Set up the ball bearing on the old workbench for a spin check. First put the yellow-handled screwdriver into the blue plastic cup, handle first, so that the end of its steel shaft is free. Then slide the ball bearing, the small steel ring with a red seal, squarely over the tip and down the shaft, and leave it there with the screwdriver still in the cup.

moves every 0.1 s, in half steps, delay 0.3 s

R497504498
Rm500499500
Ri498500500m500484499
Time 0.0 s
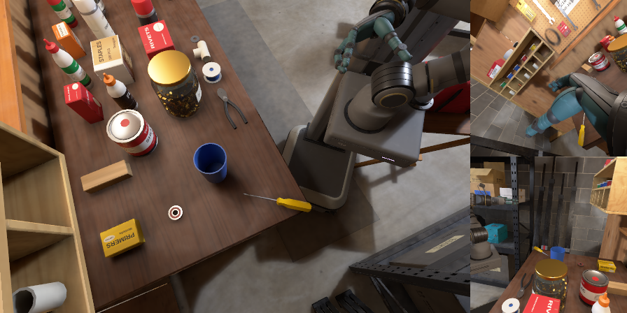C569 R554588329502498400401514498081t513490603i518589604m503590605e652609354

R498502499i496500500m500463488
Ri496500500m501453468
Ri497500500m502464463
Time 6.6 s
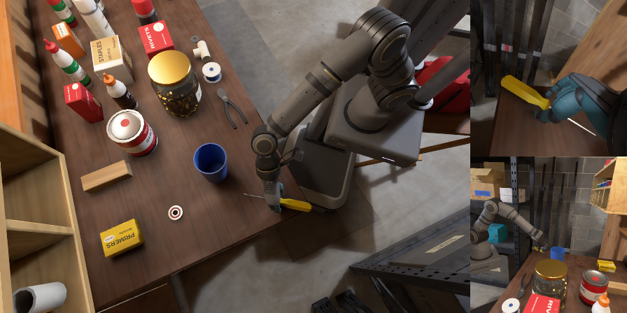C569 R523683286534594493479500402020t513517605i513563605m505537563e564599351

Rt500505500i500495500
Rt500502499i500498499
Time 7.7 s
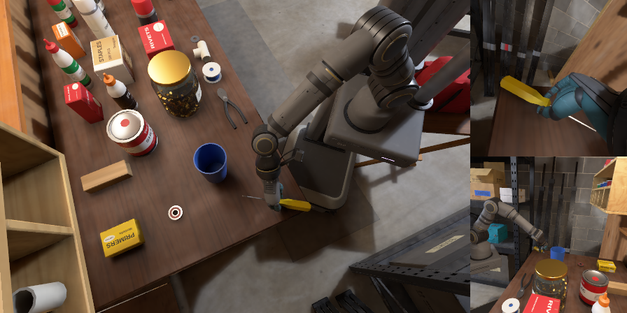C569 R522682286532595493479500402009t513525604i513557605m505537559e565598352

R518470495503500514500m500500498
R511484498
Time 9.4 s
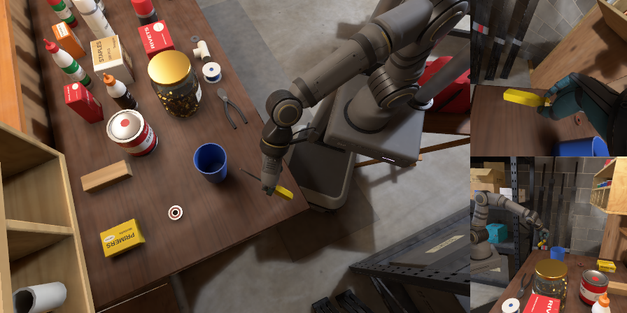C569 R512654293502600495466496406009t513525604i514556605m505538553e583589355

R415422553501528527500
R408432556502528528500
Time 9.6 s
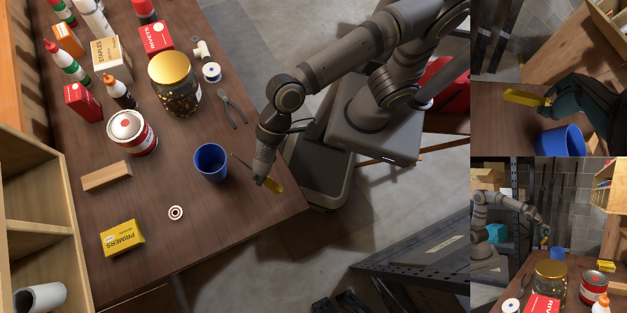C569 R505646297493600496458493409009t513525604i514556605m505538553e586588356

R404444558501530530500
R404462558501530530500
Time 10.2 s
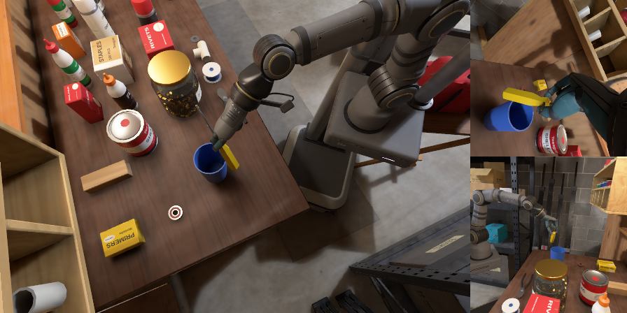C569 R481629311469595502440481422009t513525604i514556605m505538553e585588357

R484504509
hold
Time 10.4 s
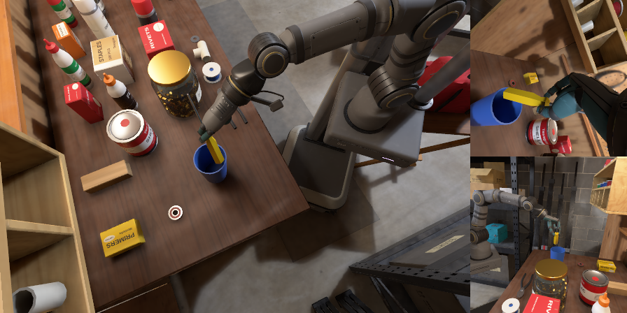C569 R475628315462592504436477427009t514525604i514556605m505538553e583589357

hold
hold
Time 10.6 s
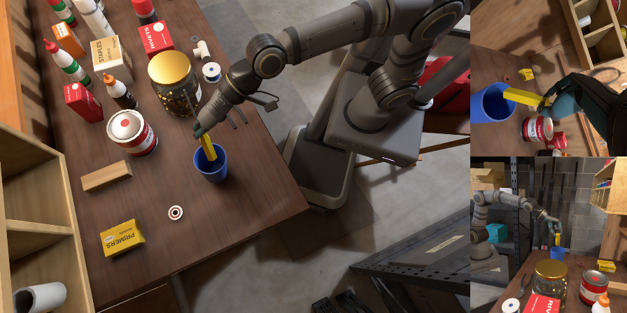C569 R473628317459591506434475429009t514525604i514556605m505538553e582589357

R496528499505500496500
R492554497510500492500
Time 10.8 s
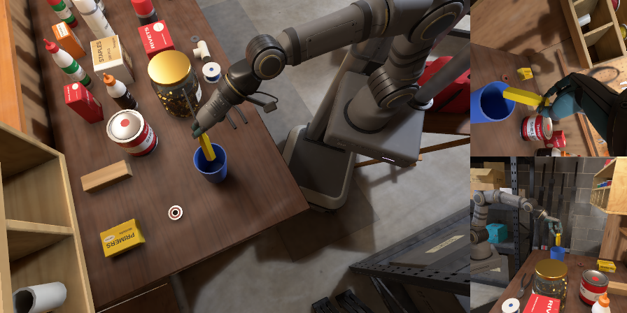C569 R472628317458591506434475429009t514525604i514556605m505538553e582589357

R488580492516500487500
R489592485519500484500
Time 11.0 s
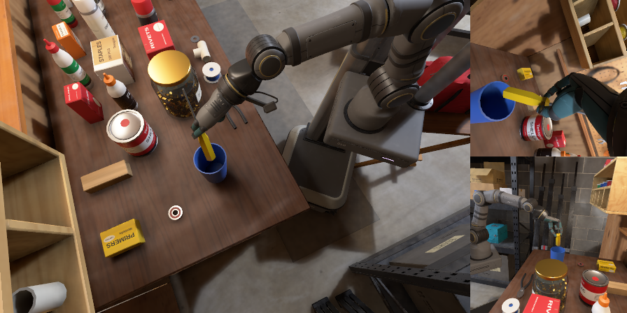C569 R472628317458591506434475429009t514525604i514556605m505538553e582589356

R488600479521500480500
R489600478521502480500e449528475
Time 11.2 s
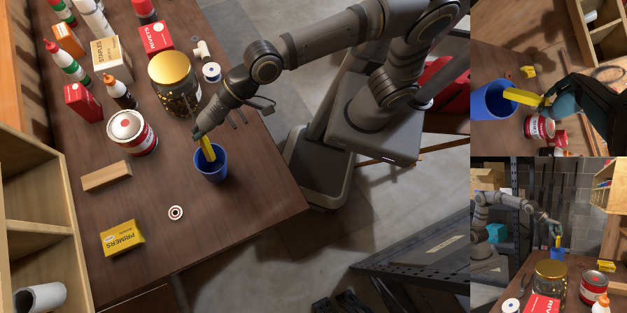C569 R471633317461592509433479428009t514525604i514556605m505538553e581590356

R492592480517500485500
R495578487511500491500
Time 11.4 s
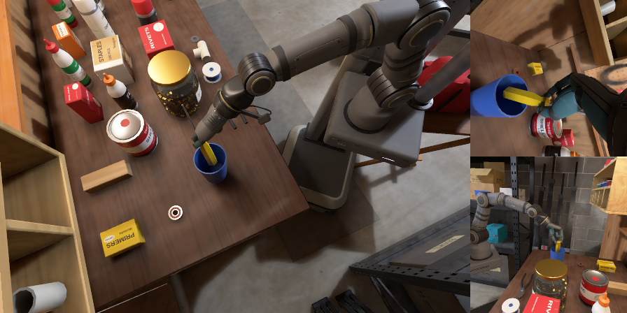C569 R470641316465593515433486427009t514525604i514556605m505538553e577591354

R500564493
R501552496
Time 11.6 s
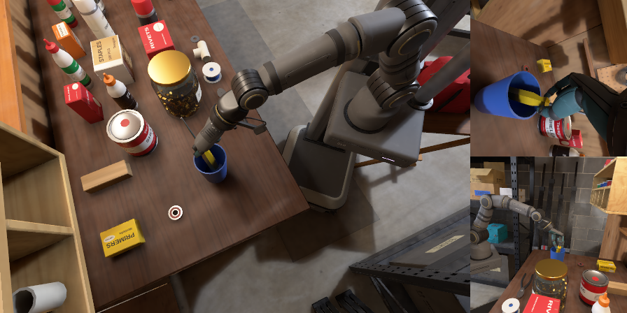C569 R470650314471594521432495427009t514525604i514556605m505538553e573593352

R502542497
R502532497
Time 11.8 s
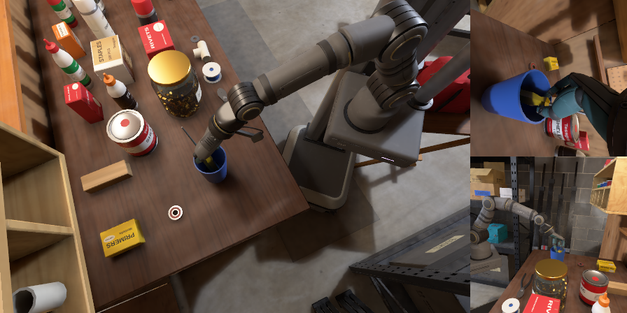C569 R469657313474593524432499427009t514525604i514556605m505538553e569596350

hold
hold
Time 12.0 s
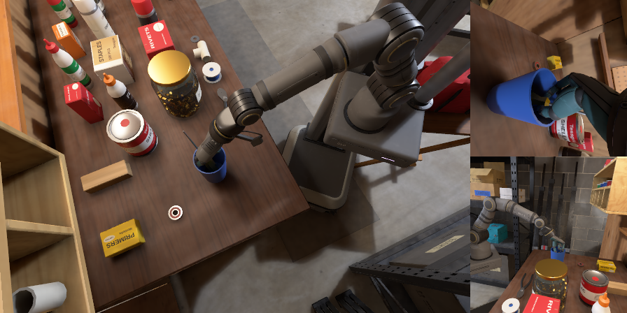C569 R469661313474594524432499427009t514525604i514556605m505538553e568597350

R501504498
hold
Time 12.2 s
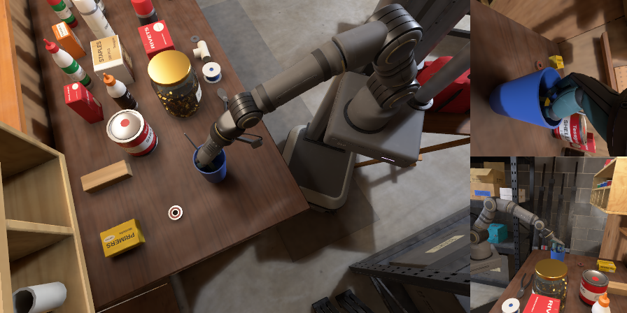C569 R470663313474593524432499427009t514525604i514556605m505538553e568597350

hold
Rt502509498i500491498
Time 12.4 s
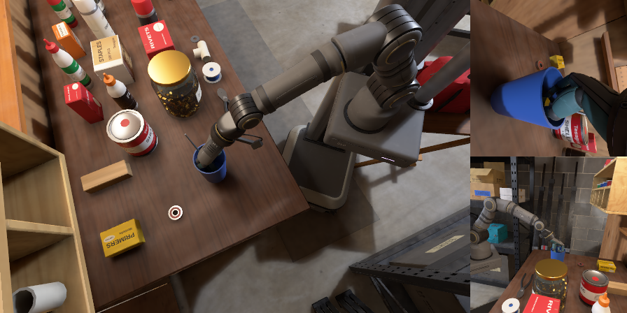C569 R470663313474594524432499427009t514525604i514556605m505538553e568597349

R500502500t499500500i500499500
Rt500499500i500501500
Rt500499500i501501500
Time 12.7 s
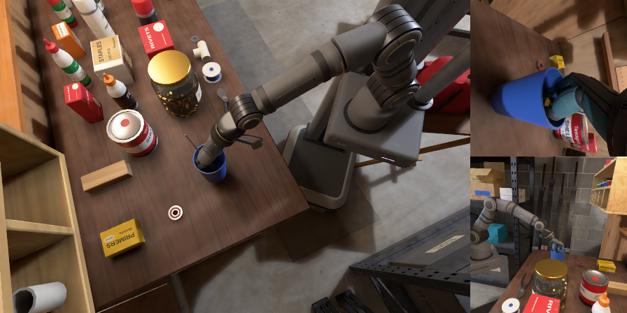C569 R470663313474594524432499427009t514525604i514556605m505538553e568597349

Rt500498500i501502500
hold
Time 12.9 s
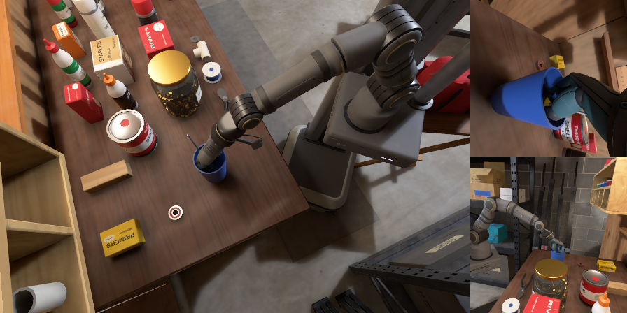C569 R470663313474594524432499427011t514524605i514557606m505538553e568597349

hold
hold
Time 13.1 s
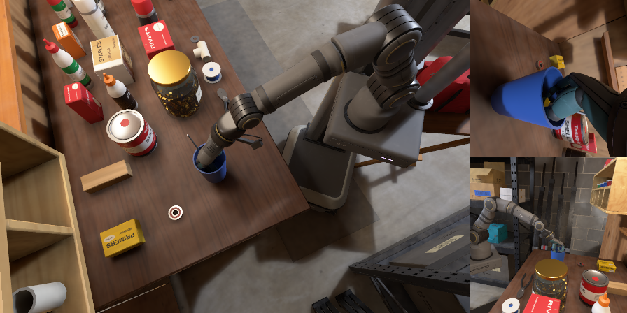C569 R470663313474594524432499427012t514523605i514558605m505538553e568597349

R501492498
R503474495
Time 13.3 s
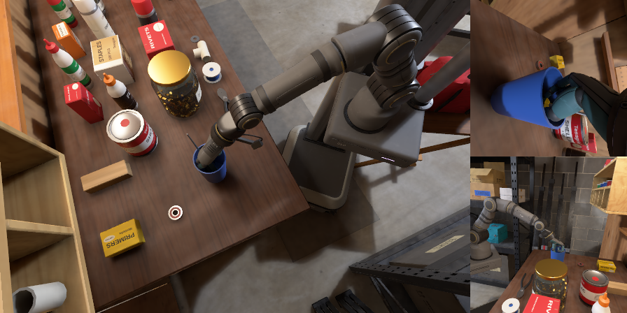C569 R470663313474594524432499427014t514522605i515559606m505538553e568597349

R506452495t500499500m500500501
R508436491t500498500i499500500m500499504
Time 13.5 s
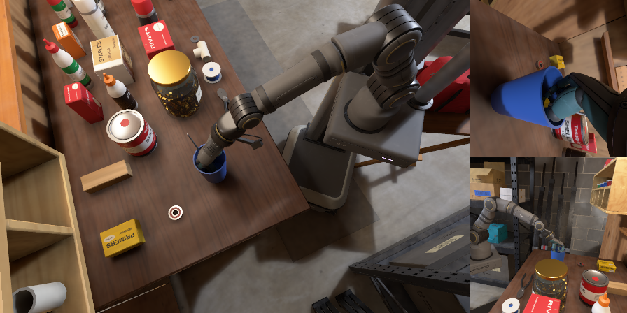C569 R470663313474594524432499427014t514522605i515559606m505538553e568597349

R512426489t499497500i498501500m500500505
R517422482t499497500m500500505
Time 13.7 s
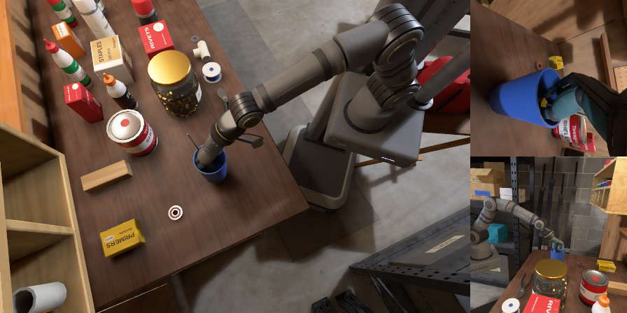C569 R470661313474594524432499427014t514522605i515559606m505538553e568596350

R518428481i499501500m500500505
R517442482t499498500m500499504
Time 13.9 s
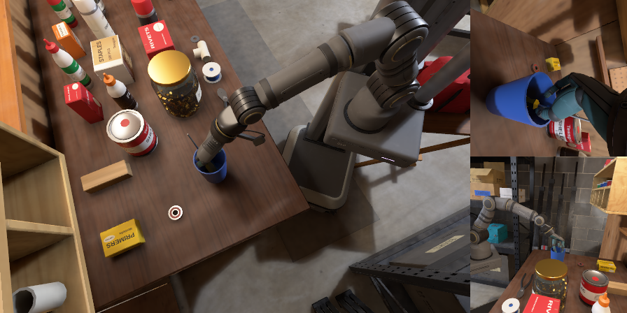C569 R471655312474594524432499427015t514521605i514560606m505537555e570596350

R511462488i500501500m500500502
R506480495m500500502
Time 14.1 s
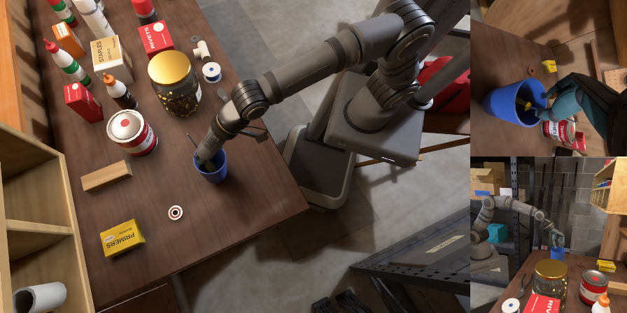C569 R472648311474594524432499427017t513519605i513560606m505537558e572594350

R502492497
hold
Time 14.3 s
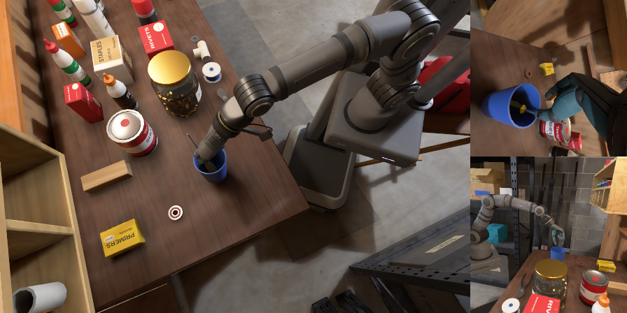C569 R474643309474594524432499427018t513518605i513561606m505537561e573594350

hold
hold
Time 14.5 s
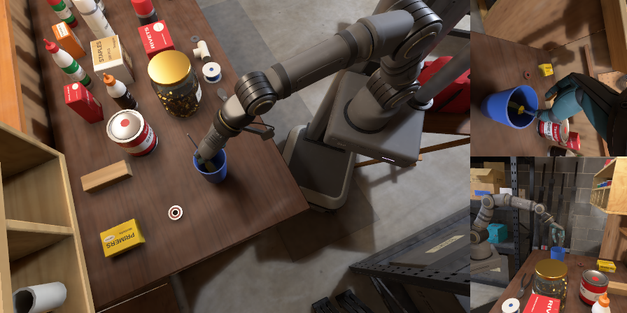C569 R474641309474594524432499427019t513518605i513561606m505537562e574593350

R496506495494508501500t500499500
R491506489487516501500t500498500i500502500
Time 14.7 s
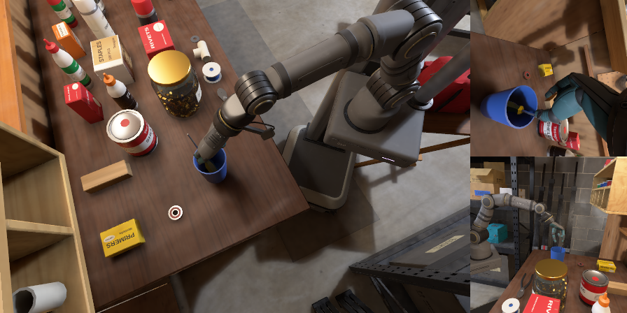C569 R474641309474594524432499427019t513517605i513561606m505537562e574593350

R484508484480526501500
R480510479476530500500
R477510477473534501500t500498500i500501500
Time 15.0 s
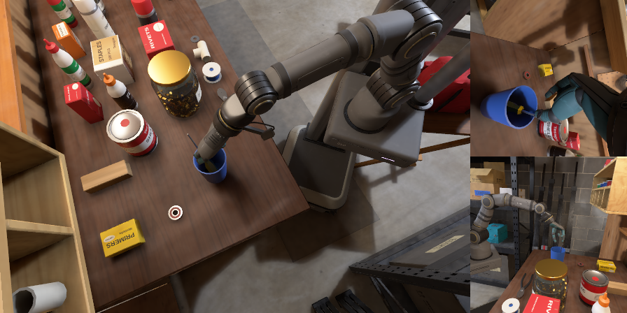C569 R474641309474594523431499427019t513517605i513561606m505537562e574593349

R475510476470536501500i500502500
R475510476469538503500t500498500
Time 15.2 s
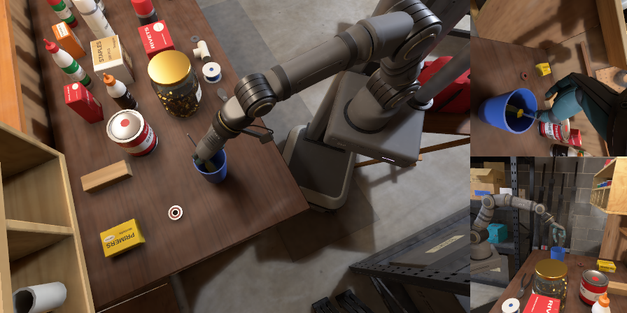C569 R473641307475595520426495432021t513516605i513563606m505537562e574594349

R475512476469538503500
R475512476469536503500t500497500i500502500
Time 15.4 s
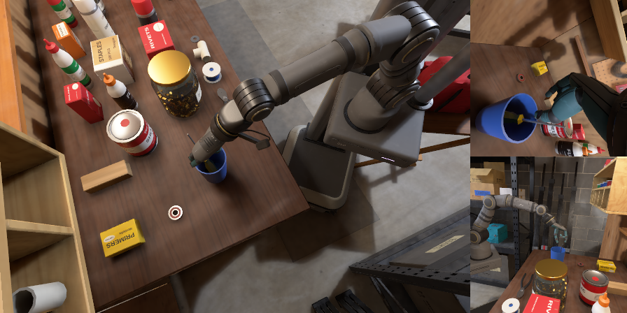C569 R471642305477596515420490440022t513516605i513563606m505537562e573594347

R476512474470536501500t500498500
R477510477470536501500t500497500i500503500
